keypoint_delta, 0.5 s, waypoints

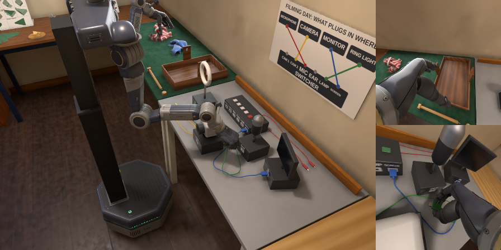R 185 933 896, 0 99 13, 94 5 -33, 14, tips 15 32 123, 24 61 125, 7 62 124, -10 43 55, -22 42 51. L -138 649 1603, 36 91 -21, -51 0 -86, 96, tips 15 12 123, 21 -106 124, 4 -106 125, -13 -107 122, -28 -104 102. Base. Camera 1011, -1 67 75, 100 1 0

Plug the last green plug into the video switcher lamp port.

R525469560526499508492498505t504535483i496482493m498484492r500500500l501499500 L500500500 B499500500
